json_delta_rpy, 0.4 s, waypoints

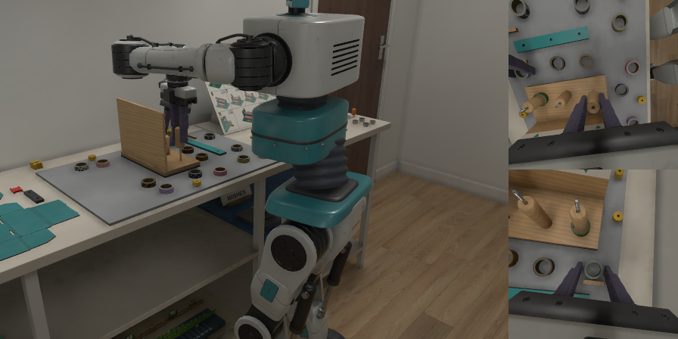R 650 -135 826, 8 34 -94, 97 -22 0, 53. L 464 1 910, 0 1 -100, -97 22 0, 29. Base. Camera -456 1039 1359, 49 -79 -38, -85 -53 2

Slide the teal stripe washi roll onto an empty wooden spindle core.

{"right": {"position": {"x": -0.1, "y": -0.3, "z": 0.5}, "rotation": {"roll": -0.2, "pitch": 0.0, "yaw": 0.1}, "grip": 0.29}, "left": {"position": {"x": -0.4, "y": 0.2, "z": -42.9}, "rotation": {"roll": -0.6, "pitch": 0.0, "yaw": 0.5}, "grip": 0.00}, "base": {"forward": -0.2, "left": 0.0, "turn_left": 0.0}}
